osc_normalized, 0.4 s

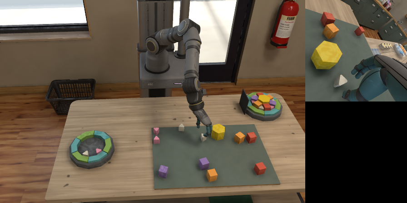R 585 176 74, -8 -5 -100, 85 52 -9, 36, tips 12 15 105, 20 64 106, 6 64 106. Base. Camera 1418 -65 974, -75 2 -66, 4 100 -1

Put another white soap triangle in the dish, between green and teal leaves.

[-0.008, 0.030, -0.173, 0.014, -0.001, 0.000, 0.09, 0.000, 0.000, 0.000, 0.000, 0.000, 0.000, 0.000, 0.000, 0.000, 0.000, 0.000, 0.000]
